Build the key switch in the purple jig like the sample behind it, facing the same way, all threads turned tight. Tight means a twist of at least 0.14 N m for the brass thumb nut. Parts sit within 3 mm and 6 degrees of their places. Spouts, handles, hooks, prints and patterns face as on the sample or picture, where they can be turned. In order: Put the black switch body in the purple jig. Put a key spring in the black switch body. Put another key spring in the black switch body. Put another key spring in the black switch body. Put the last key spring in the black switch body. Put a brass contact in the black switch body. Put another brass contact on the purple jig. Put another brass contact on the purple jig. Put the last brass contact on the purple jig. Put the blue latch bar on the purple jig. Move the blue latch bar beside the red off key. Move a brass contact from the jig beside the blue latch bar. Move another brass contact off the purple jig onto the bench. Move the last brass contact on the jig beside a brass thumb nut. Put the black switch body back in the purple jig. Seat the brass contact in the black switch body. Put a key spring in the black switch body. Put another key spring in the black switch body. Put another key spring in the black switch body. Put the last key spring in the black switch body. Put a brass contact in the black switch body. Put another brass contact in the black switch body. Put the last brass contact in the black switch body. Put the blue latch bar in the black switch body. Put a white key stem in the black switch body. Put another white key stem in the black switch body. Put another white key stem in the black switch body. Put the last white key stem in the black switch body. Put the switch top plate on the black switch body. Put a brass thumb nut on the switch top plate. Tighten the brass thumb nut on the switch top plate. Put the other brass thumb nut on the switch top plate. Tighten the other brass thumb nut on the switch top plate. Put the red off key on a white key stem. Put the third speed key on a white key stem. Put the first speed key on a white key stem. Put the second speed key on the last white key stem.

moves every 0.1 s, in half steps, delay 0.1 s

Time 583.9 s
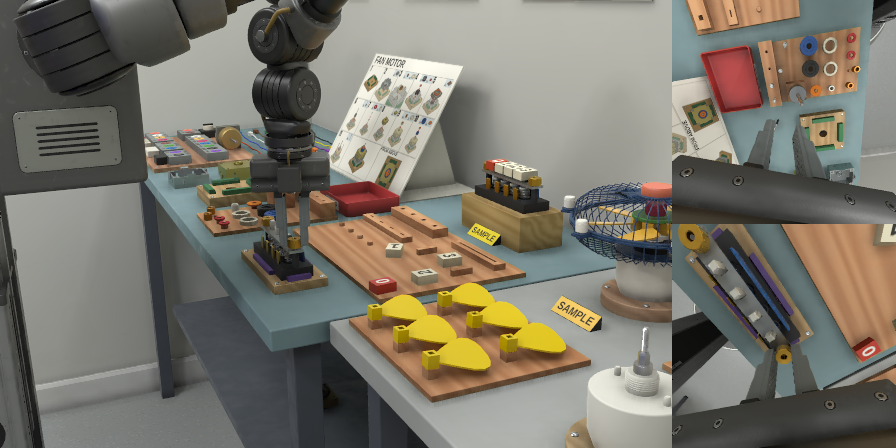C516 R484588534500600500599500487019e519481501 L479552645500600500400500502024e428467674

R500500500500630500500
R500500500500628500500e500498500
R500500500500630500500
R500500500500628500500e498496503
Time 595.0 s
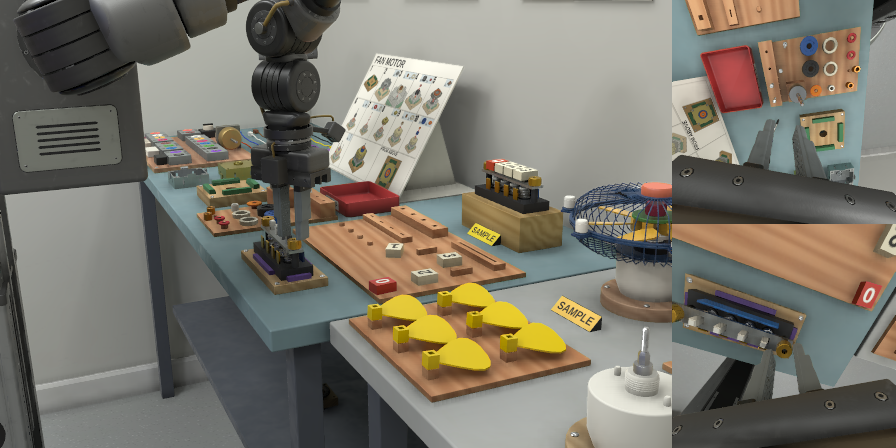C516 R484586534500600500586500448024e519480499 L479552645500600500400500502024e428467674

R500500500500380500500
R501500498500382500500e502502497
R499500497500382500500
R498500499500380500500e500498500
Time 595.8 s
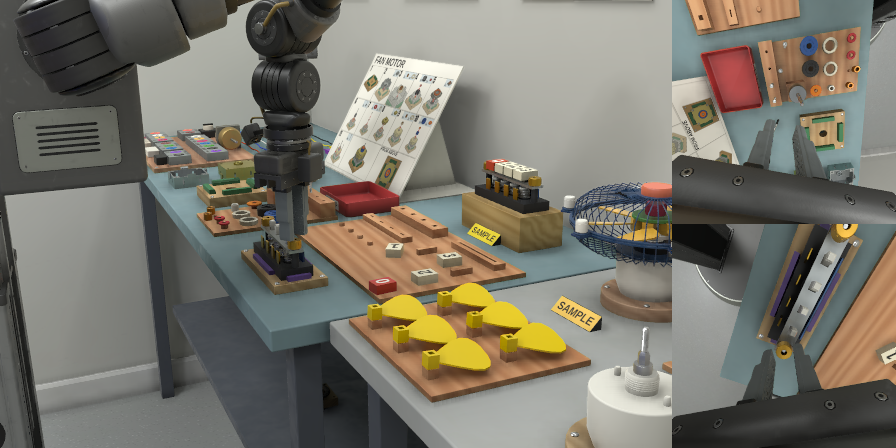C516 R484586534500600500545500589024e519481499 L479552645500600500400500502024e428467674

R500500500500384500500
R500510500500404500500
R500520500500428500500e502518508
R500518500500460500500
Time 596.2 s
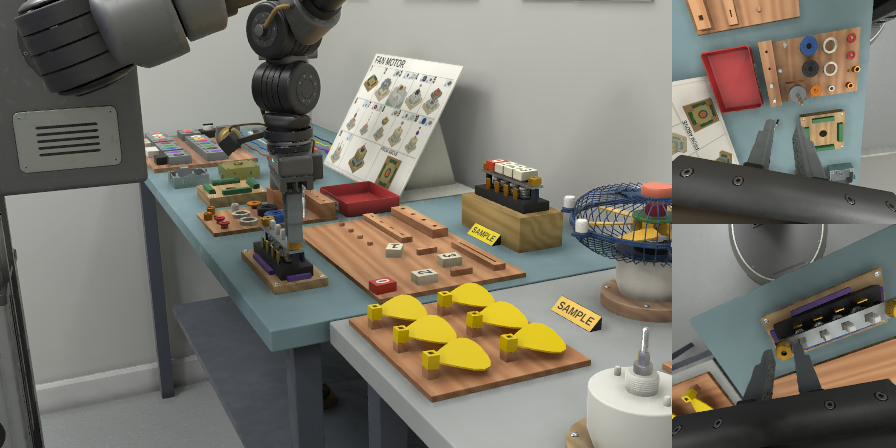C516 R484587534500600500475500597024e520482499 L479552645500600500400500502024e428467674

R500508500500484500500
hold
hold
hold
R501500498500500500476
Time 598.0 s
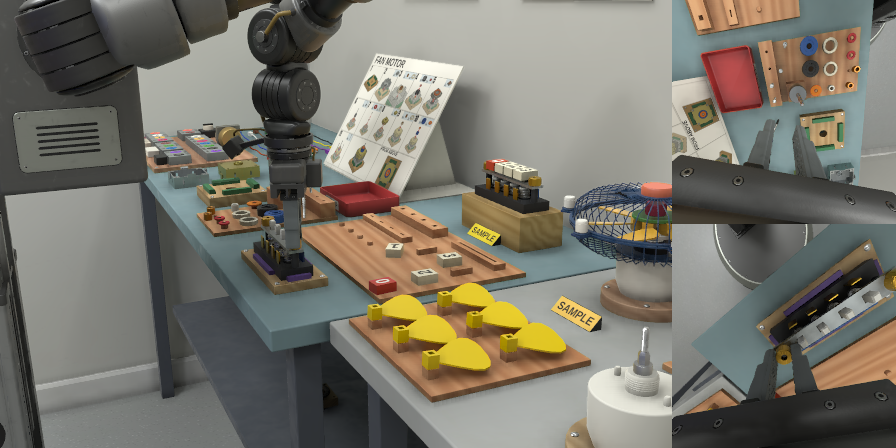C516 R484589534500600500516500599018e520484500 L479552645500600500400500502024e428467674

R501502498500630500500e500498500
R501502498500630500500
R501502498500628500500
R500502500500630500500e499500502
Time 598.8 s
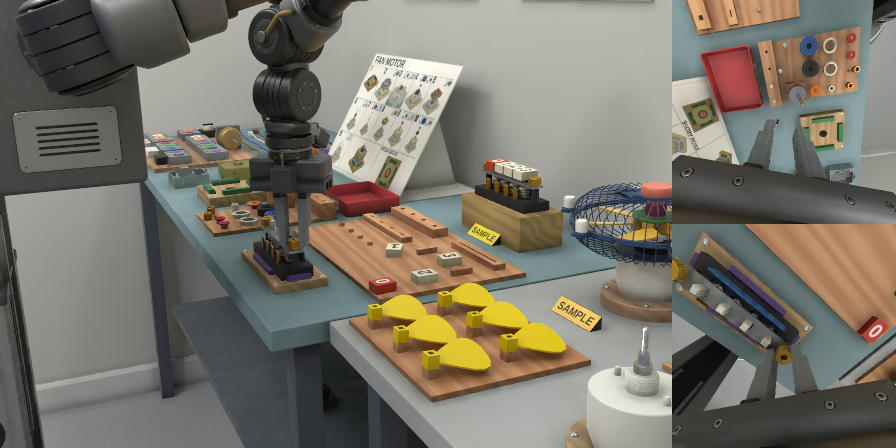C516 R484589534500600500593500463018e520483500 L479552645500600500400500502024e428467674

R498502499500630500500
R498502499500630500500e498498503
R500502500500630500500
R500502500500632500500
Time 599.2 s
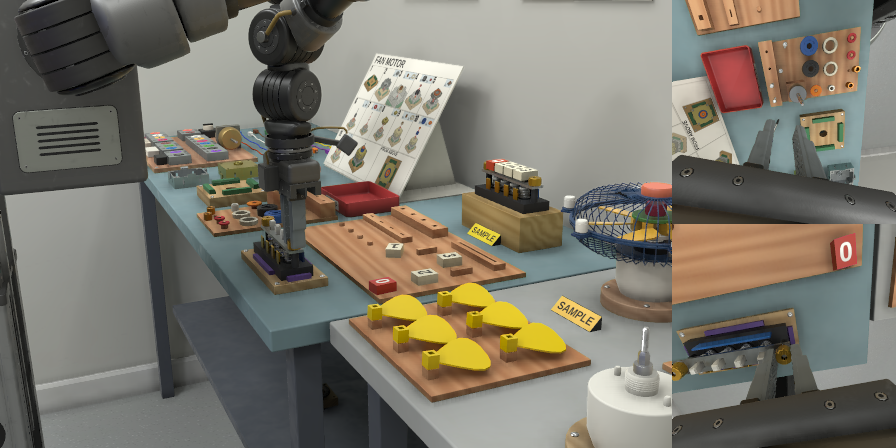C516 R484589534500600500529500404018e520483500 L479552645500600500400500502024e428467674

R500500500500630500500
R500500500500628500500e498498503
R499502502500630500500
R499502502500630500500
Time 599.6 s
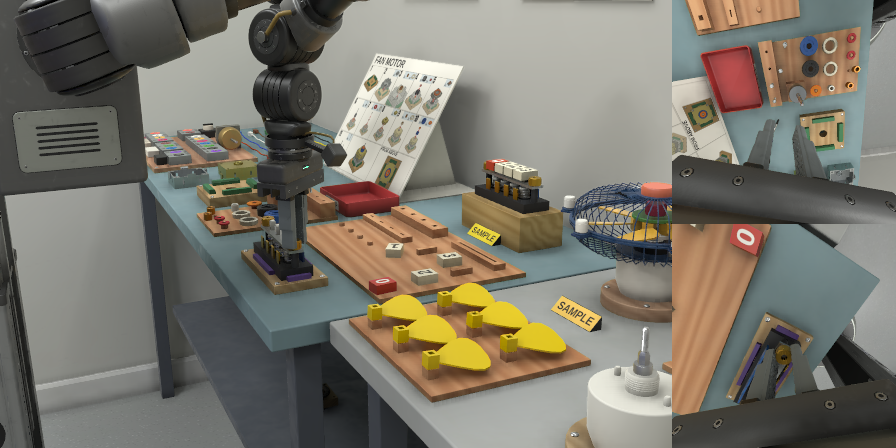C516 R484589534500600500443500418018e520483500 L479552645500600500400500502024e428467674

R500502500500630500500e499498502
R500502500500630500500
R500502500500622500500
R500502500500580500500
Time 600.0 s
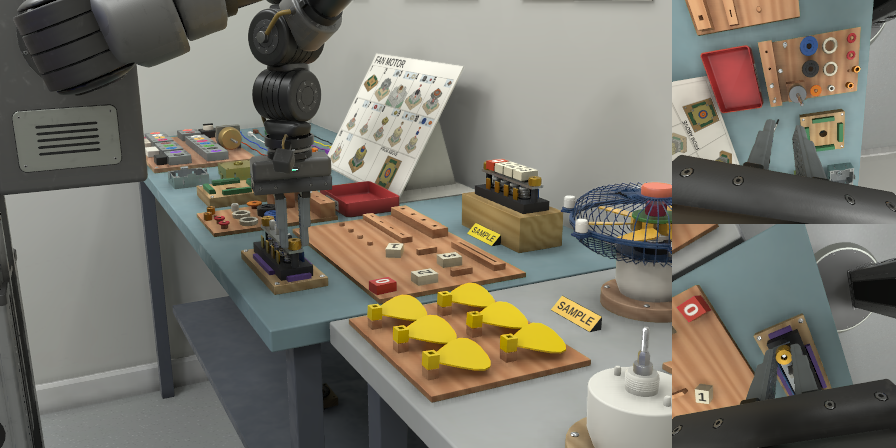C516 R484589534500600500400500493018e519482501 L479552645500600500400500502024e428467674

R500500500500534500500
hold
hold
R500500500500500500510
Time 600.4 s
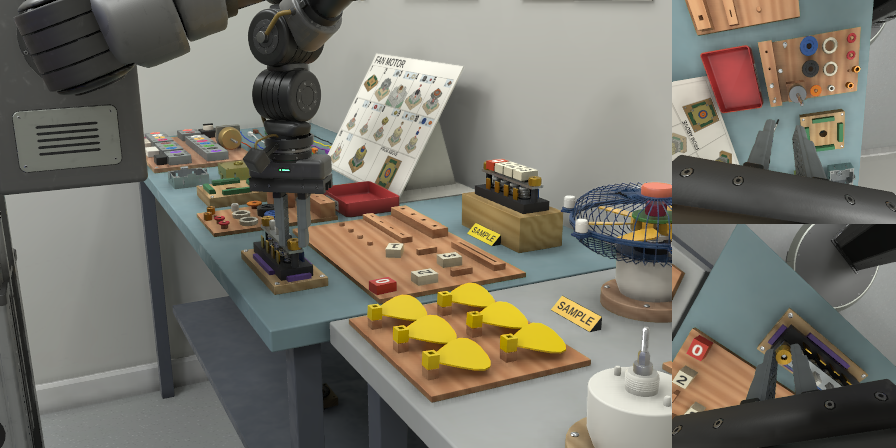C516 R484589534500600500404500528018e520483500 L479552645500600500400500502024e428467674

R500500500500500500505
hold
hold
hold
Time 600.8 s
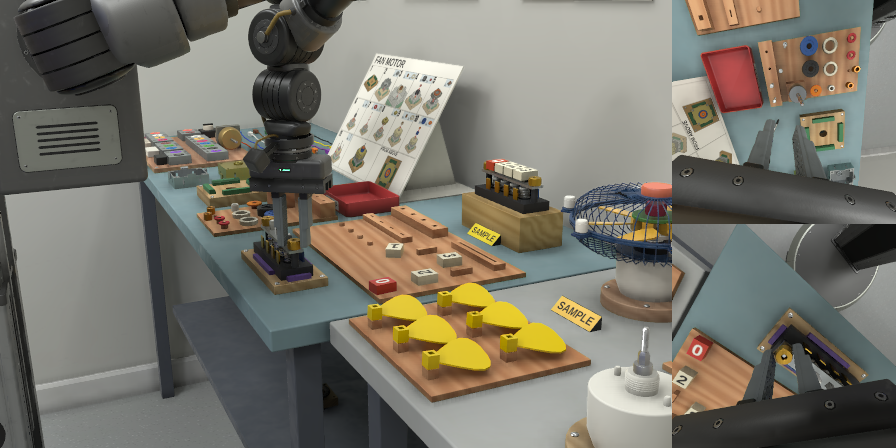C516 R484589534500600500404500528024e520483500 L479552645500600500400500502024e428467674

hold
R500498500500496500500
R500488500500476500500
R500478500500450500500e494474494
R500480500500416500500e493476496
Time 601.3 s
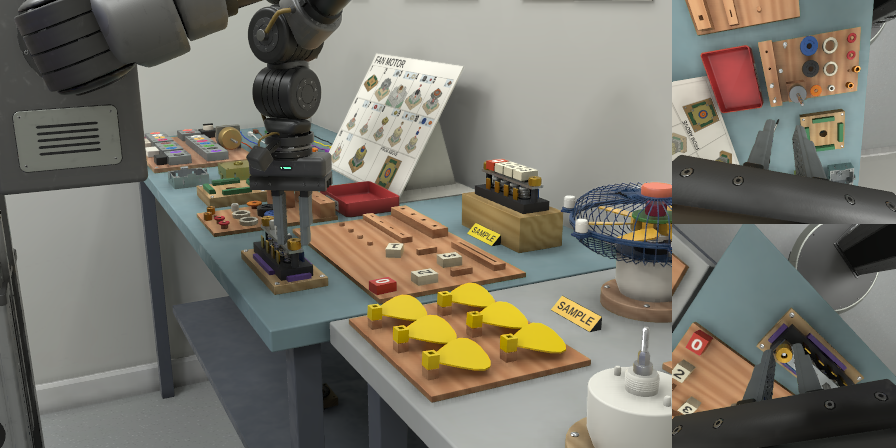C516 R484587534500600500402500518023e519482500 L479552645500600500400500502024e428467674

R500490500500390500500e497490498
R500498500500376500500e501502498
R500500500500372500500
R500502500500372500500
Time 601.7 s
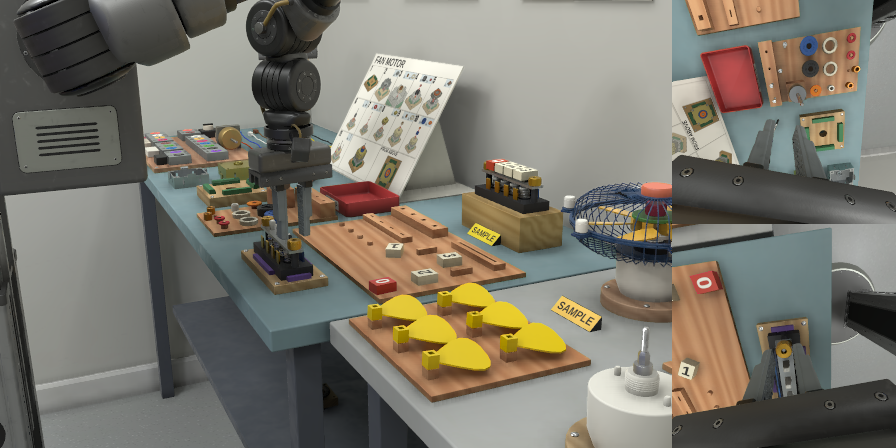C516 R484585534500600500416500445023e519479499 L479552645500600500400500502024e428467674

R498502499500374500500e503500499
R500500500500372500500
R500498500500372500500
R500500500500372500500e501502498
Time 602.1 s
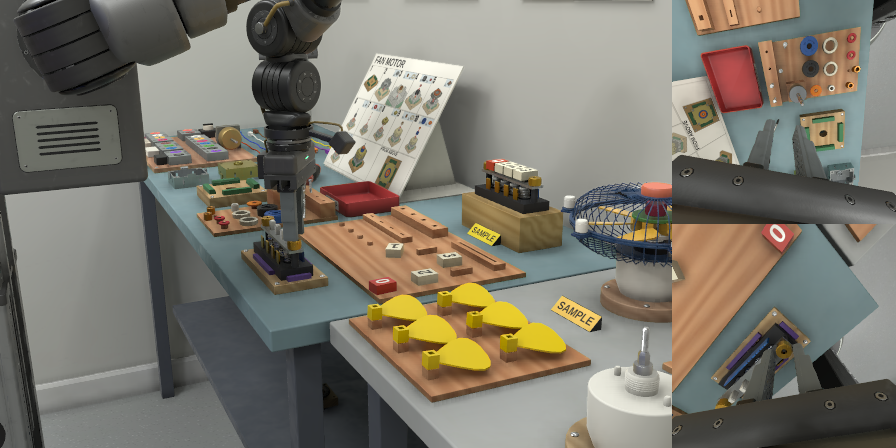C516 R484586534500600500489500401023e519480499 L479552645500600500400500502024e428466674

R501500498500372500500
R501500498500372500500
R498500499500374500500e503500499
R498500499500374500500
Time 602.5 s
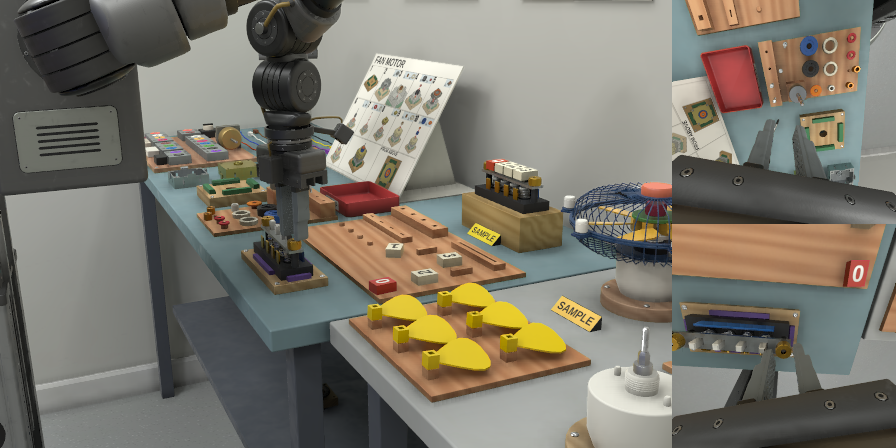C516 R484586534500600500570500429023e519481499 L479552645500600500400500502024e428467674

R500500500500372500500
R500500500500372500500e501500498
R500500500502372501500
R500500500502372501500
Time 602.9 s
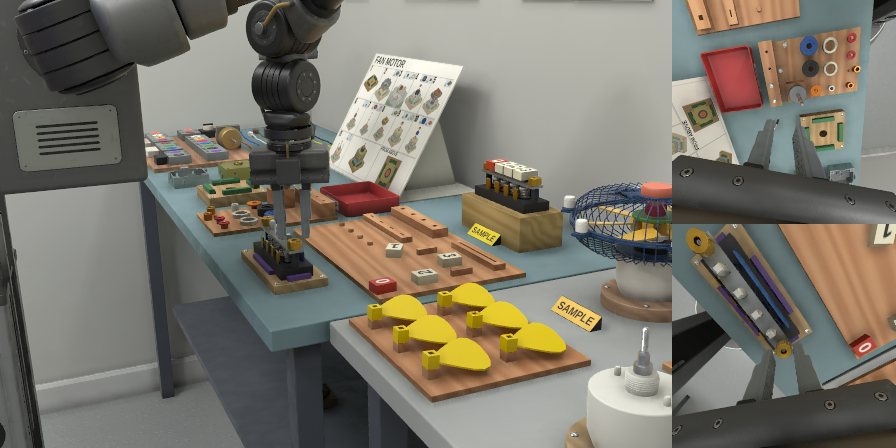C516 R484586534500600500600500508023e520481499 L479552645500600500400500502024e428467674

R500500500500372500500e500500500
R500500500500374500500
R500500500500374500500
R499498502500372500500e500500500
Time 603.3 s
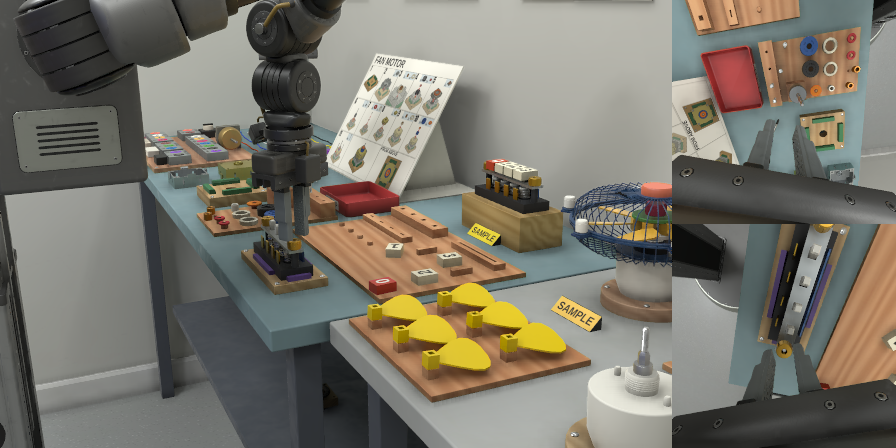C516 R484586534500600500557500582023e520481499 L479552645500600500400500502024e428467674

R500502500500376500500
R501512498500396500500
R500522500500424500500
R500518500500458500500
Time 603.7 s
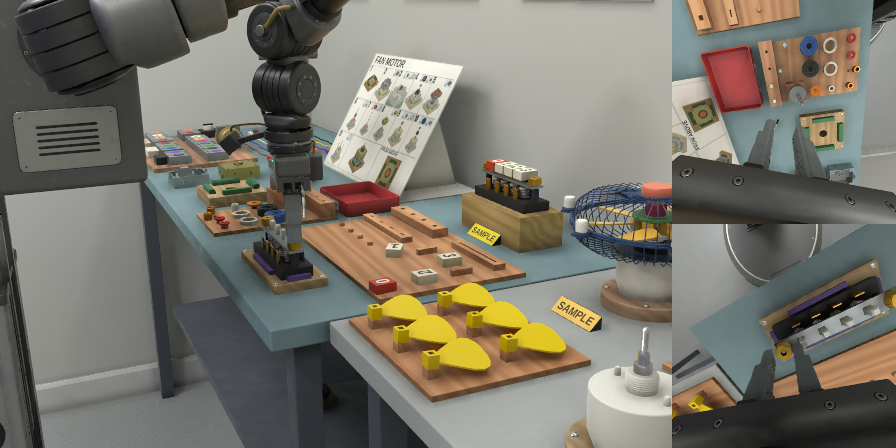C516 R484587534500600500482500598023e520483498 L479552645500600500400500502024e428467674

R500516500500484500500
hold
hold
R498498499
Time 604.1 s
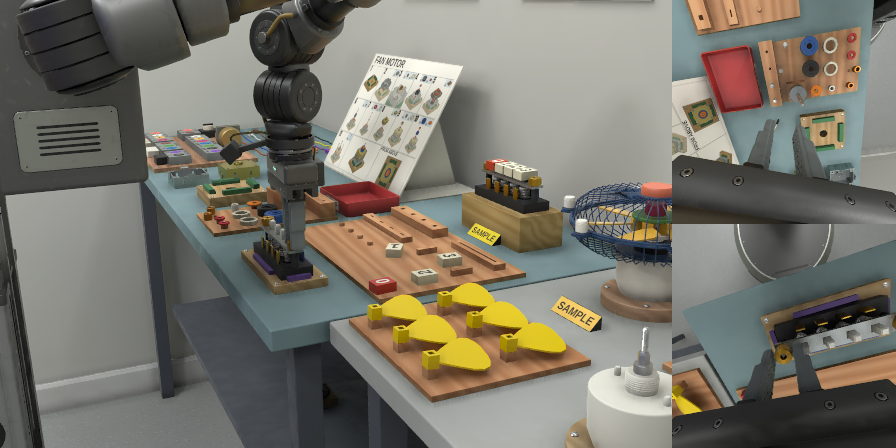C516 R484589534500600500470500595023e521486499 L480552645500600500400500502024e428467674

hold
hold
R500500500500500500476
hold
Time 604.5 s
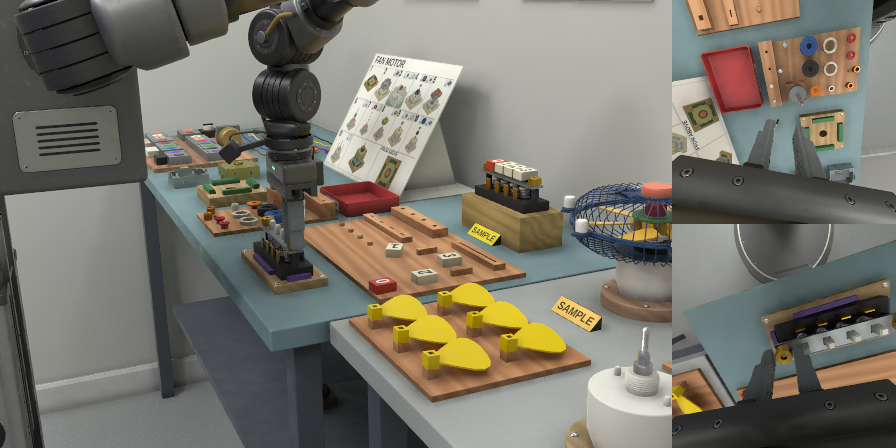C516 R484589534500600500470500596023e521486499 L479552645500600500400500502024e428467674

hold
hold
R500500500500508500500e499492502
R500500500500548500500e498494503
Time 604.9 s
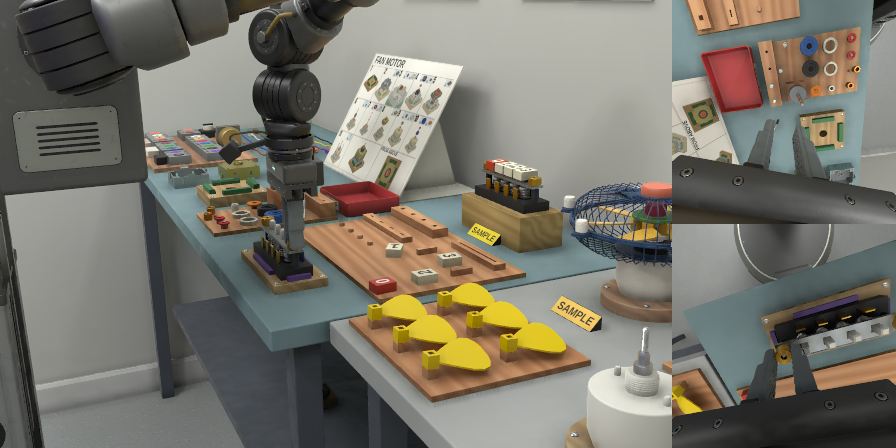C516 R484589534500600500471500596019e521486499 L479552645500600500400500502024e428467674

R500502500500594500500
R500502500500620500500
R500504500500626500500e498500503
R500504500500626500500
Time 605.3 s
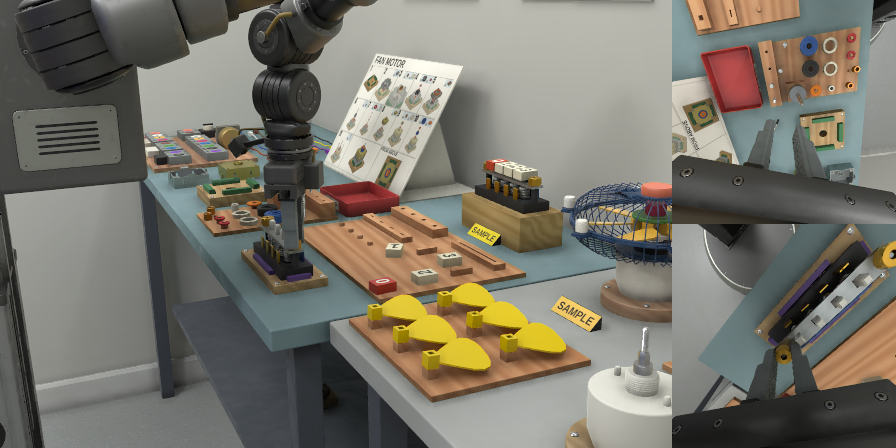C516 R484589534500600500533500594019e521485499 L479552645500600500400500502024e428466674

R500504500500628500500
R500504500500626500500e501502503
R500504500500626500500
R500504500500626500500
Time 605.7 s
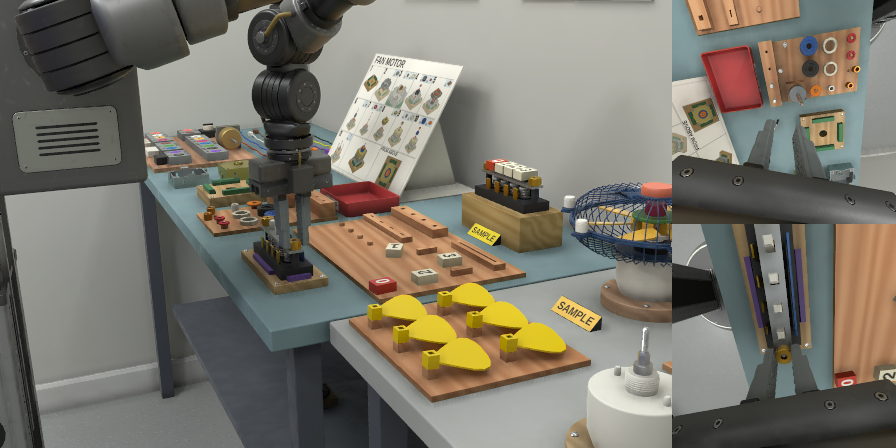C516 R484589534500600500594500535019e520485500 L479552645500600500400500502024e428467674

R500504500502626501500e500500500
R500504500502628501500
R500504500500626500500
R500504500499626502500
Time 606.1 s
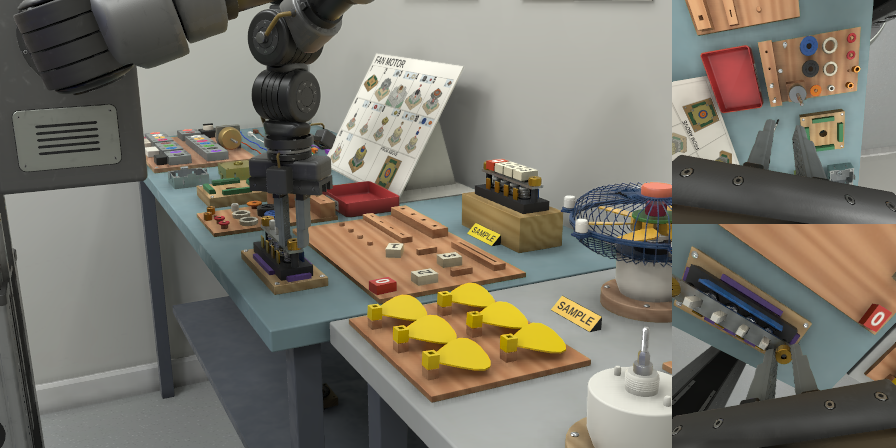C516 R484589534500600500587500450019e520484500 L479552645500600500400500502024e428466674

R500504500500626500500e503500499
R500504500500628500500
R500504500500626500500e498498503
R500504500500626500500
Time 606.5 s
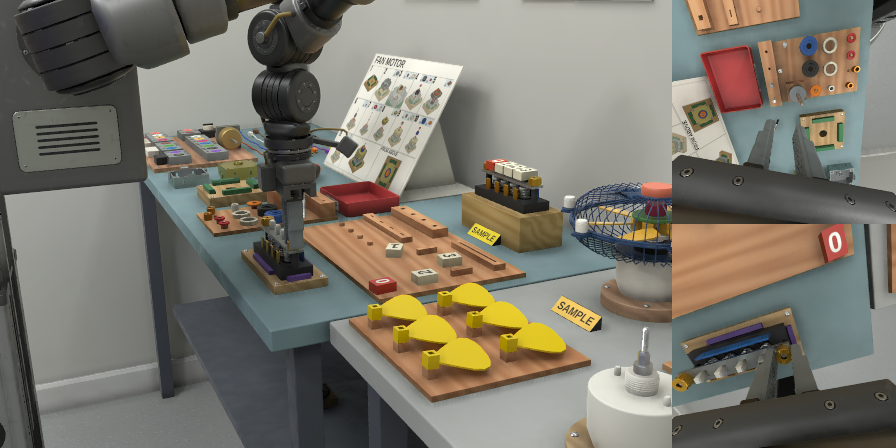C516 R484589534500600500517500402019e520485500 L479552645500600500400500502024e428467674

R500504500500628500500
R500504500502628501500e500502500
R501504498502628501500
R501502498500628500500
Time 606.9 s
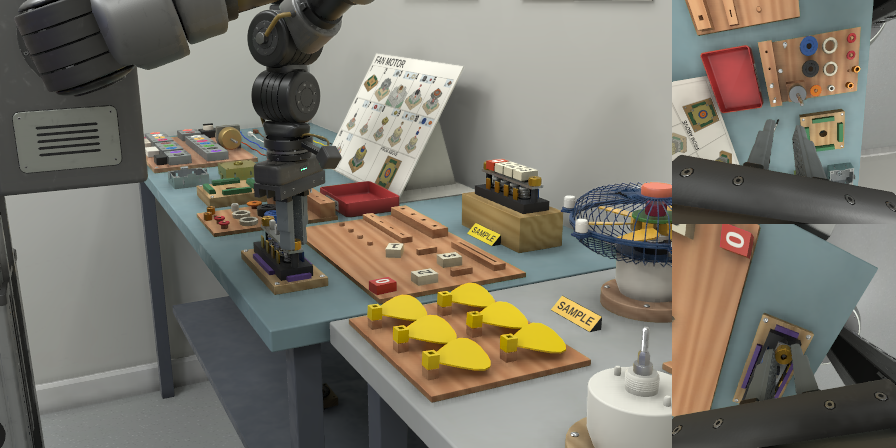C516 R484589534500600501436501423019e520484500 L479552645500600500400500502024e428467674

R501502498499628502500
R500500500500628500500e498498503
R500500500500620500500
R500500500500578500500
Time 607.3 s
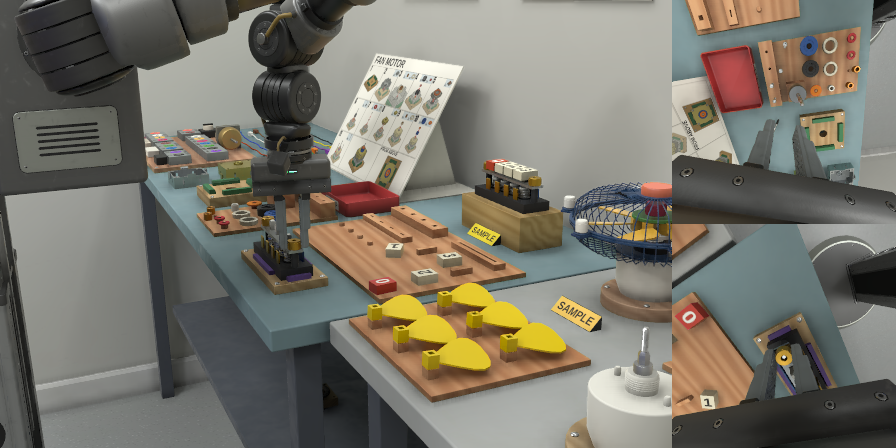C516 R484589534500600500400500499019e520485500 L479552645500600500400500502024e428467674

R500500500500536500500
hold
hold
hold
R500500500500500500510
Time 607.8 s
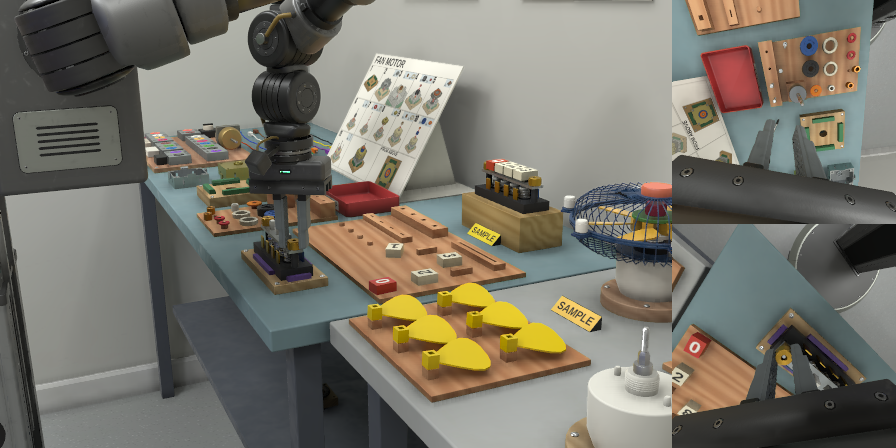C516 R484589534500600500403500524019e520485500 L479552645500600500400500502024e428467674

R500500500500500500505
hold
hold
hold
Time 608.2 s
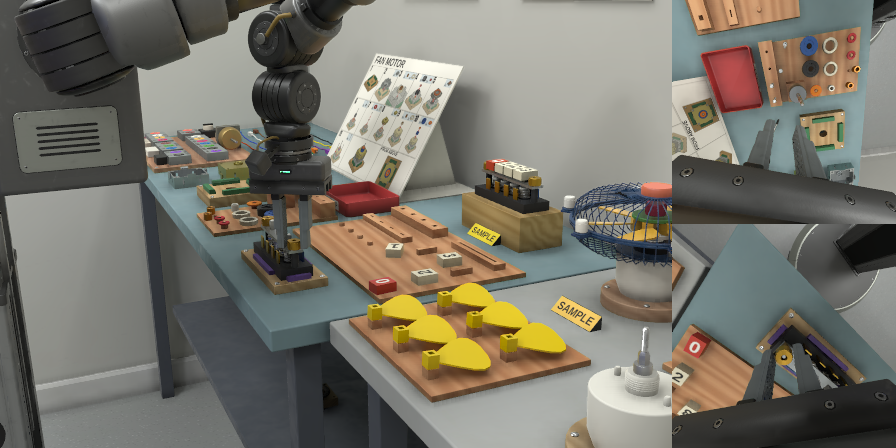C516 R484589534500600500403500524024e520485500 L479552645500600500400500502024e428467674

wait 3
R500494500
R501484498
R504460498
R508442495500496500500e487438476
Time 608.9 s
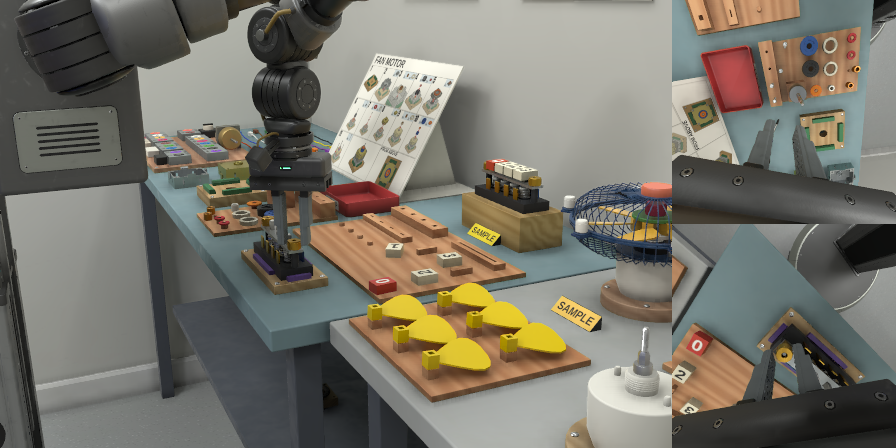C516 R484587534500600500403500524024e520483500 L479552645500600500400500502024e428467674

R528436489500482500500e492438451
R554448477500466500518e501456426
R583480464499448502500e516490409
R603512455499436502500e520518409
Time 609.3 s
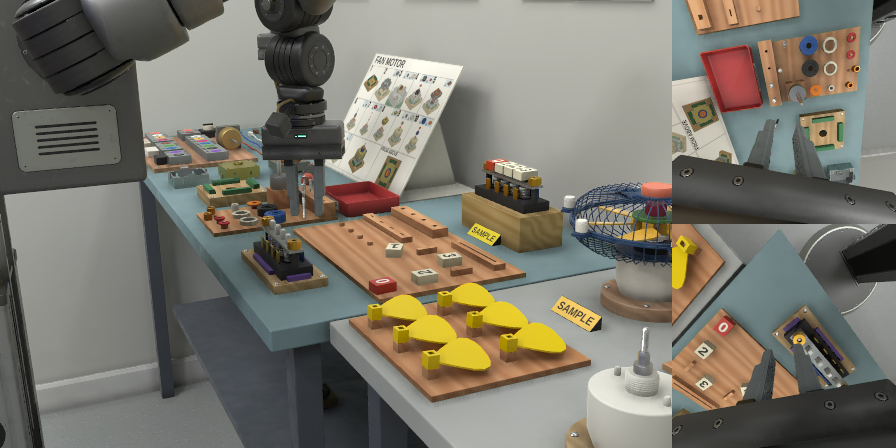C516 R491576531500600500400500508024e519473490 L479552645500600500400500502024e428467674

R608536453500432500500e521534419
R598546459501438498500
R570554470499454497500
R544556482498470499500
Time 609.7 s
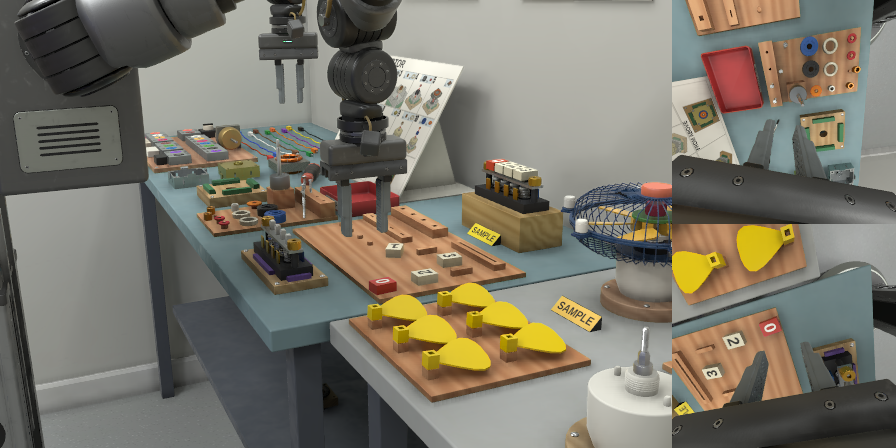C516 R511583522499600500406500466042e523478474 L480552645500600500400500502024e428467674

R521548492
R507534500501494498500
R500518500501498498500
hold
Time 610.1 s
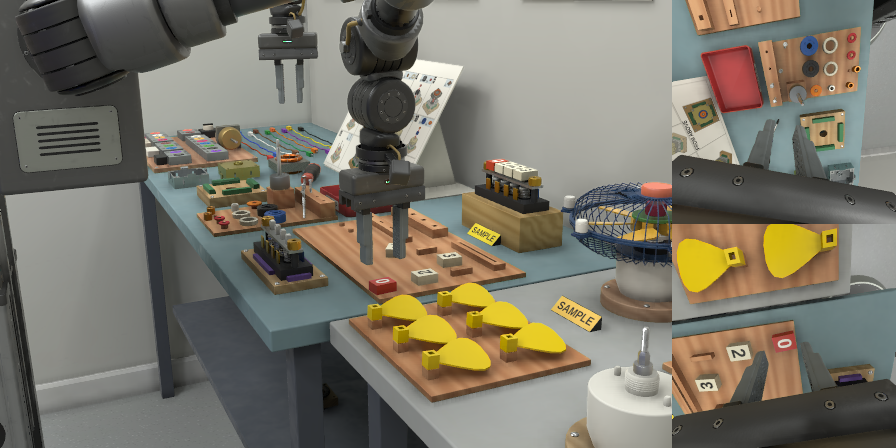C516 R515592521500600500410500457042e525486472 L479552645500600500400500502024e428467674

hold
hold
hold
R502508501
R500516500
